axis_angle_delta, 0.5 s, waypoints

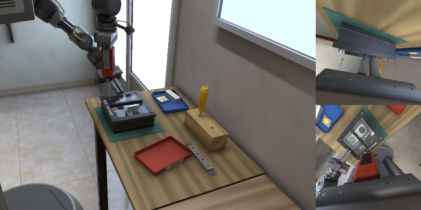R 355 -218 252, 1 1 -100, -77 -64 -1, 42. L 455 -150 75, -9 -89 -45, 99 -10 0, 7. Base. Camera -219 -1026 658, 63 59 -50, 71 -70 6

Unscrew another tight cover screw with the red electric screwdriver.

right position: -3.1 -8.2 0.2; rotation: -0.28 0.29 0.91 0.3; gripper: 3.2
left position: 0.0 0.3 -0.6; rotation: 0.96 0.11 0.26 1.0; gripper: 0.8
base: 0.0 0.0 0.0
